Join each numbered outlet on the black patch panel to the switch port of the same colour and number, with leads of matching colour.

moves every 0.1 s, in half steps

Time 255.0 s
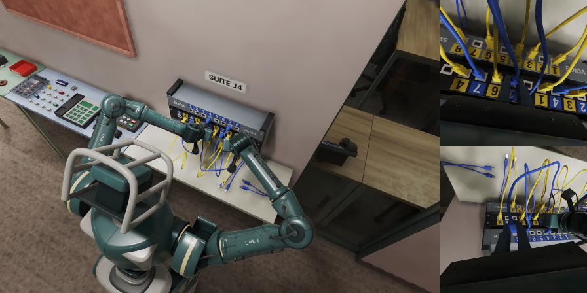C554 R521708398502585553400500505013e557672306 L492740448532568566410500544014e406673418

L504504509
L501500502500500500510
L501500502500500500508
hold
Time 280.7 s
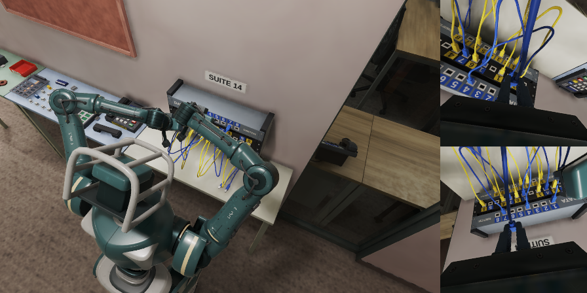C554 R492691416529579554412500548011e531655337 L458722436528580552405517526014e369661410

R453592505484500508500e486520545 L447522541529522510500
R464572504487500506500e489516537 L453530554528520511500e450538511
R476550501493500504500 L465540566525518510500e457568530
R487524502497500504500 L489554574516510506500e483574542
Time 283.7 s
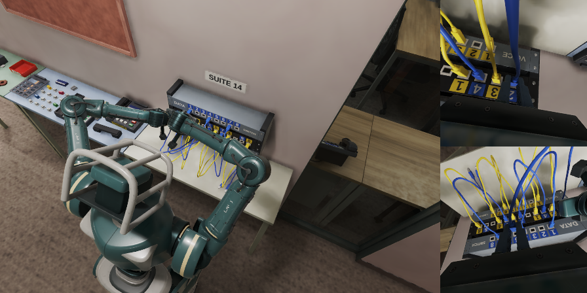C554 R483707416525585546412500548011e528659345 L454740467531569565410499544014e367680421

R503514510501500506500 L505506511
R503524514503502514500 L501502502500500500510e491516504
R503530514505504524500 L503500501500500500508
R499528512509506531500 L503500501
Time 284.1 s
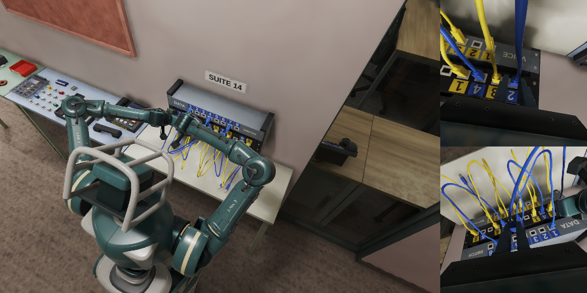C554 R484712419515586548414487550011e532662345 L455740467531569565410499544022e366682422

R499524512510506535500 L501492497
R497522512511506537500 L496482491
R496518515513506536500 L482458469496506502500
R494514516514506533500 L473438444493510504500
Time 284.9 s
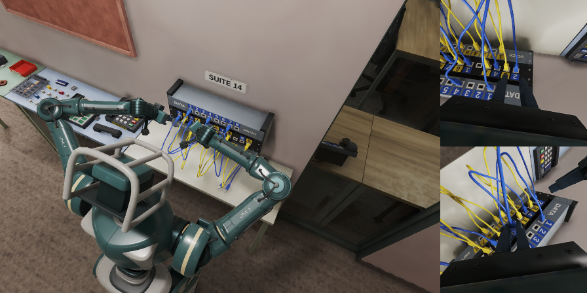C554 R482719426478572566438437548011e548676340 L445719448536578551419500558026e352676412

R494504519519506531500 L470422439484524512500
R494502521519506531500 L467424450483522515500
R494502521521506530500 L443446474483522515500
R494504519521506530500 L417476498486520513500
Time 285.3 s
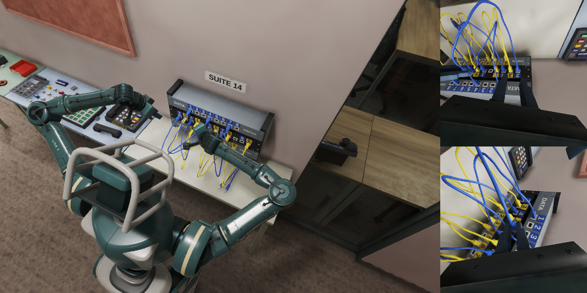C554 R481719430468554577457419539011e554685339 L435705440535587535429500571026e346675408

R492502520523506529500 L401500511489516510500e439544476
R493500521523506529500 L403512511493510508500e440548473
R495500522525506528500 L422514509495506504500e450544475
R493500523527506527500 L445510507
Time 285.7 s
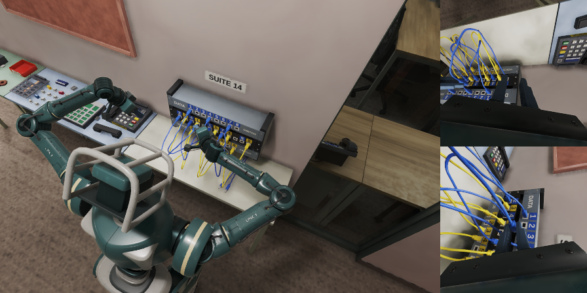C554 R479720435462533587477406525011e557699340 L417707442534590528435501576026e334685402

R493500526527506527500 L472506502
R493498528528506526500e487634515
R492498533529508524500e472652516
R491498540528508522500e455644517 L501500502
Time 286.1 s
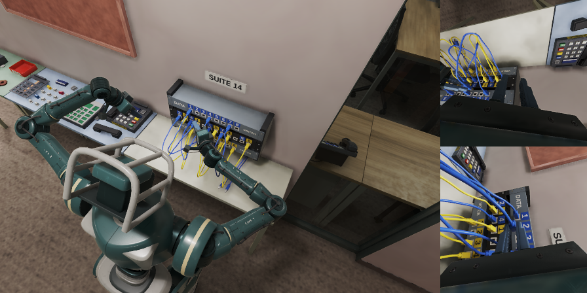C554 R477720441463508592495400506011e555726343 L414708442533590529434500575026e332687401

R491498545518506514500e453598523
R492500542507502505500e461548526
R493500526
hold
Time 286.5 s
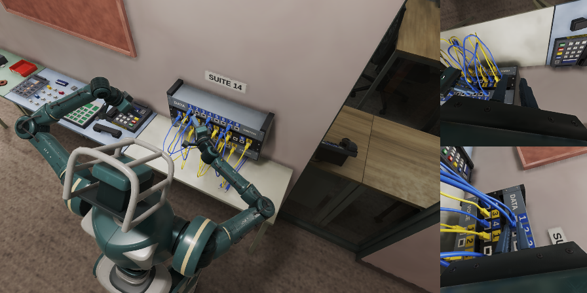C554 R476720449463501593500400501011e547739347 L414708442533590529434500575026e332687401

hold
R500500500
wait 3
R504502509500502500500
R509504518500504500500
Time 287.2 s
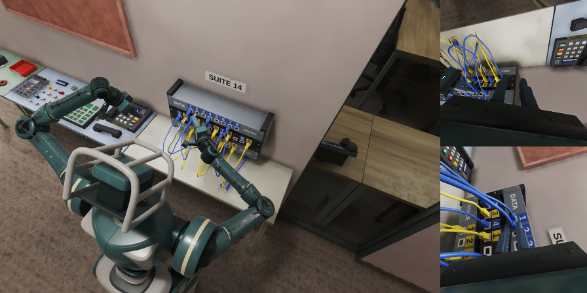C554 R476720449464501593500400501011e547739348 L414708442533590529434500575026e332687401

R507502519
R506500513
R504500509
R505500511
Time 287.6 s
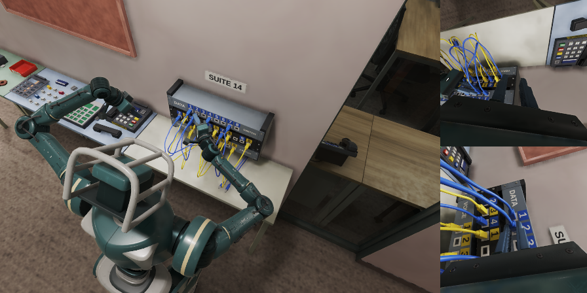C554 R477720452465501594500400500011e546739349 L414708442533590529434500575026e332687401

R505502511
R505500511
R504500509500502500500
hold
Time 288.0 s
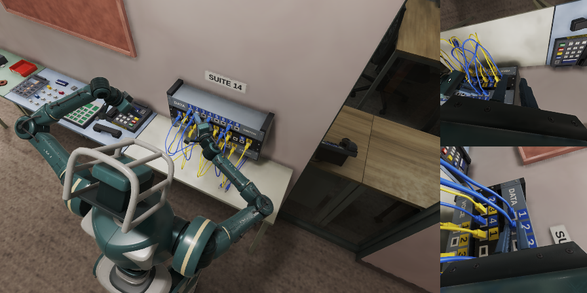C554 R478720454465501594500400501011e546739349 L414708442533590529434500575026e332687401

hold
hold
R503502514
R504502522
R504502527
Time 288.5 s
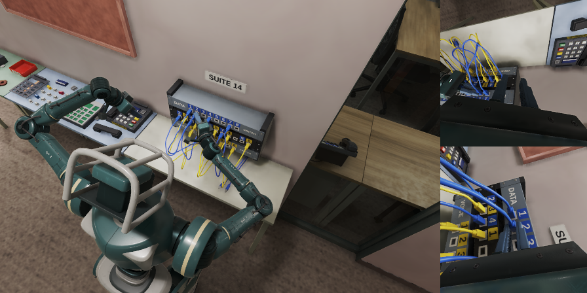C554 R478720455466500594500400500011e546739350 L415707441533590529434500575026e332687401

R503502530
hold
R502502528
hold
hold
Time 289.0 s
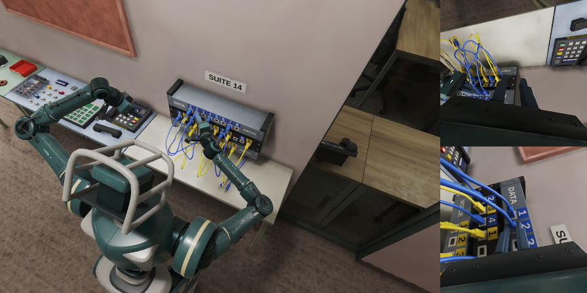C554 R479720455465500594500400500011e546739350 L415707441533590529434500575026e332687401

R503502514
R502502504500502500510
R501502502500502500508
hold
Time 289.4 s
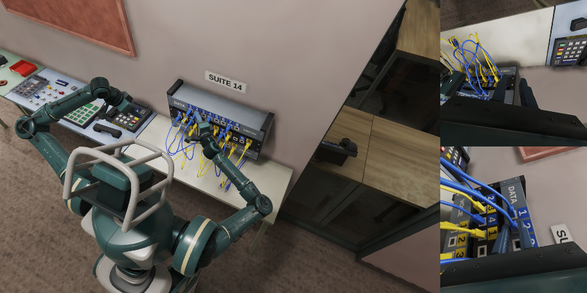C554 R479720455465500594500400501019e546739350 L414708442533590529434500575026e332687401

hold
R501500497
R508500494
R516500483e518492482
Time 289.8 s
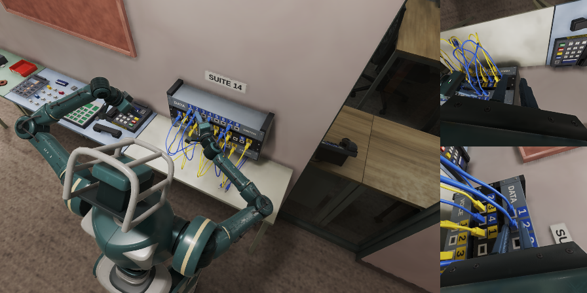C554 R480720454466500594500400501019e546739349 L414708442533590529434500575026e332687401

R526500449499500498500e536494456
R535498416498500496500e551490431
R540498400495500494500e558472418
R540496400488498490506
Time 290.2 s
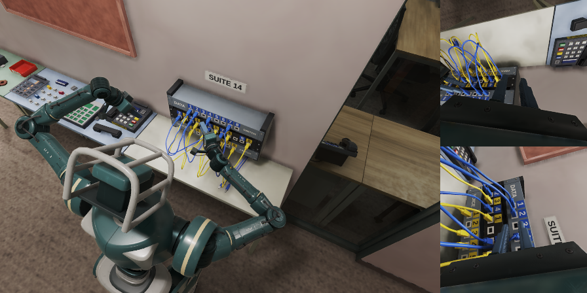C554 R487720436466504594497400504019e556736336 L414708442533590529434500575026e332687401

R541492402484498486500
R547484404483498484500
R553474412481498480500
R559464420481498478500
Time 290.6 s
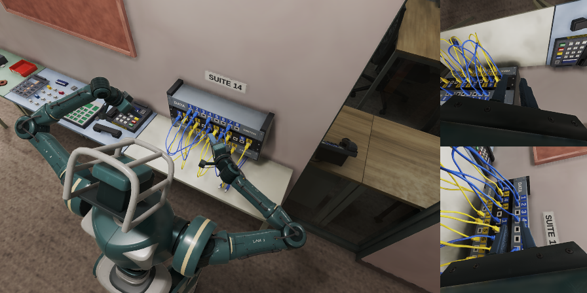C554 R498716417467521592484403516025e566720316 L414708442533590529434500575026e332687401

R567458427481498476500
R574460433481498474500
R579474435480498472500
R584492435479498470500
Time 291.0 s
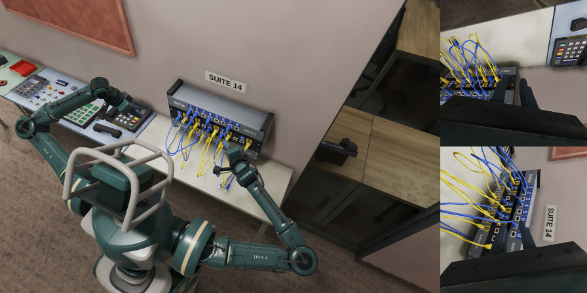C554 R514709402472540587465411530025e567707295 L414708442533590529434500575026e332687401

R588506435478498468500
R587518436478496468500
R584532439480498468500
R579546444481498465500
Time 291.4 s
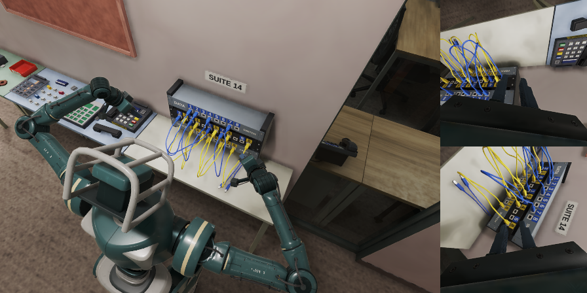C554 R531714388482558579445427541025e564708279 L414708442533590529434500575026e332687401

R569562449482498464500
R560576453483498466500
R546588458485498465500
R535598463485498465500
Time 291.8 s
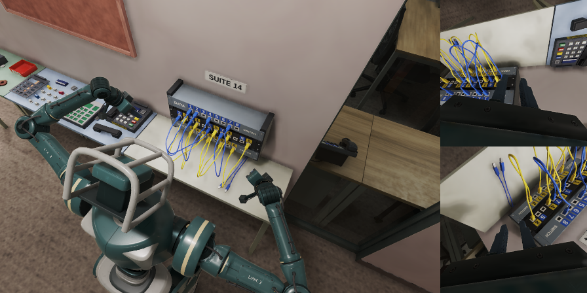C554 R543732378497570571428449547025e560710269 L414708442533590529434500575026e332687401

R525604470487498464500
R517606476488500466500
R509606482491500467500
R502608486491498469500
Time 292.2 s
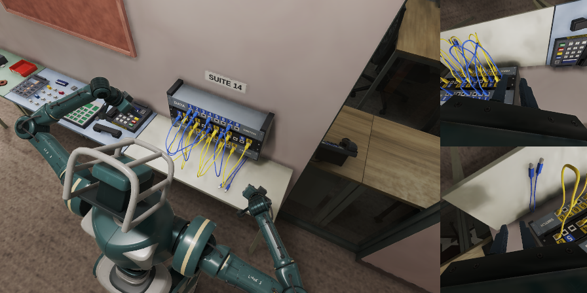C554 R546755373515574565418473550025e558710265 L414708442533590529434500575026e332687401

R492606493492498470500
R483602502493498472500
R468592516495498476500
R451576533498498477500e535546617
